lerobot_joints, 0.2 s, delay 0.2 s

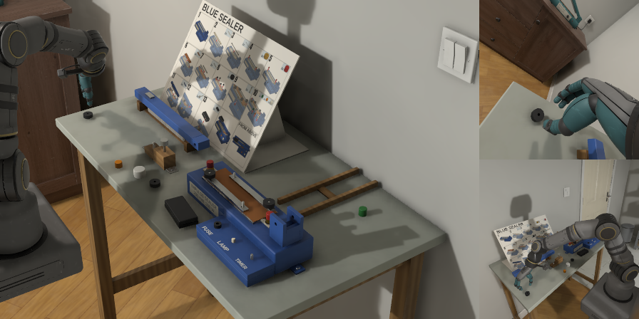R joints -60 22 -27 100 52 41 -72, 397 357 60, 0 0 -100, 26 97 0, 34, tips 13 16 104, 18 63 105, 4 63 106. Torso joints 418. Base. Camera -237 -1373 1018, 45 71 -54, 84 -54 0
{"j1.pos": -60.5, "j2.pos": 22.2, "j3.pos": -26.9, "j4.pos": 99.7, "j5.pos": 52.3, "j6.pos": 40.6, "j7.pos": -72.2, "grip.pos": 42, "thumb_x.pos": 12.8, "thumb_y.pos": 16.0, "thumb_z.pos": 104.3, "index_x.pos": 17.7, "index_y.pos": 62.7, "index_z.pos": 105.5, "middle_x.pos": 3.5, "middle_y.pos": 62.9, "middle_z.pos": 105.7, "t1.pos": 418.4, "forward.pos": 0.0, "left.pos": 0.0, "turn_left.pos": 0.0}

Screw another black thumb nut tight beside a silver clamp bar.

{"j1.pos": -58.1, "j2.pos": 24.4, "j3.pos": -24.8, "j4.pos": 99.1, "j5.pos": 55.0, "j6.pos": 41.6, "j7.pos": -77.7, "grip.pos": 43, "thumb_x.pos": 12.9, "thumb_y.pos": 15.8, "thumb_z.pos": 104.3, "index_x.pos": 17.7, "index_y.pos": 62.6, "index_z.pos": 105.5, "middle_x.pos": 3.1, "middle_y.pos": 63.6, "middle_z.pos": 105.7, "t1.pos": 418.4, "forward.pos": 0.0, "left.pos": 0.0, "turn_left.pos": 0.0}
